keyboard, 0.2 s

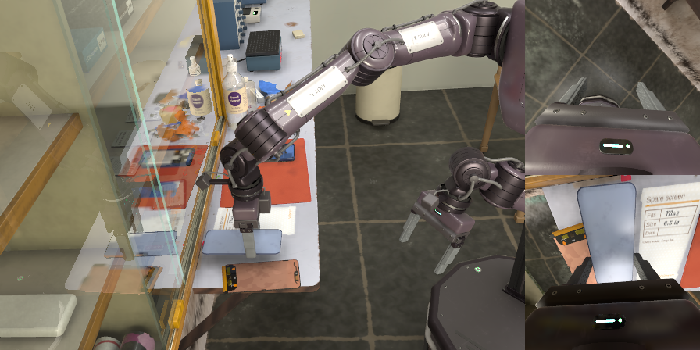R -89 762 841, 0 100 -2, 9 2 100, 77. L 263 807 813, -37 92 -10, -52 -12 85, 92. Camera 1555, -5 58 81, 100 9 0

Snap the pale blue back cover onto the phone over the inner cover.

R> d6 r14 w3 x5 L> a36 r19 w9 k4 e5 j11
